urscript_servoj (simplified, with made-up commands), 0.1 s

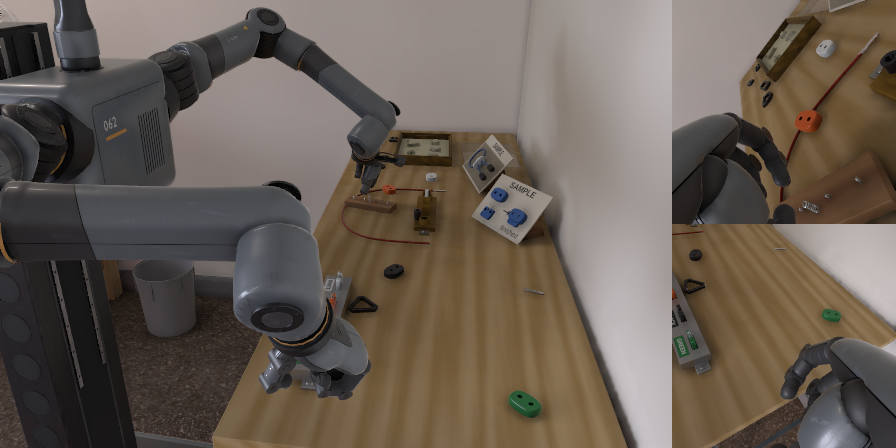R joints 53 90 -54 94 124 -72 -18, 520 -361 152, -42 15 -90, 73 63 -24, 24, tips 17 19 107, 26 74 109, 6 44 75, -13 40 66. L joints 89 90 -118 95 -116 83 -66, 434 538 50, -20 15 -97, -1 -99 -15, 6, tips 17 -31 107, 25 -62 109, 6 -44 74, -13 -40 66. Torso joints 613. Base. Camera 683 -889 592, -21 89 -40, 98 22 -2
right: servoj([0.9253, 1.5625, -0.9360, 1.6422, 2.1593, -1.2535, -0.3207])
right: rq_move(192)
right: set_thumb([0.017, 0.019, 0.107])
right: set_index([0.026, 0.074, 0.109])
right: set_middle([0.006, 0.044, 0.075])
right: set_ring([-0.013, 0.040, 0.066])
left: servoj([1.5620, 1.5792, -2.0586, 1.6518, -2.0178, 1.4443, -1.1546])
left: rq_move(239)
left: set_thumb([0.017, -0.031, 0.107])
left: set_index([0.025, -0.062, 0.109])
left: set_middle([0.006, -0.044, 0.074])
left: set_ring([-0.013, -0.040, 0.066])
set_torso([0.613])
set_base([0.000, 0.000, 0.0000])

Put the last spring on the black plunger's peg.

right: rq_move(193)
right: set_middle([0.006, 0.044, 0.074])
left: servoj([1.5512, 1.5676, -2.0591, 1.6419, -2.0174, 1.4352, -1.1483])
left: set_thumb([0.018, -0.030, 0.107])
set_base([0.000, 0.000, 0.0004])
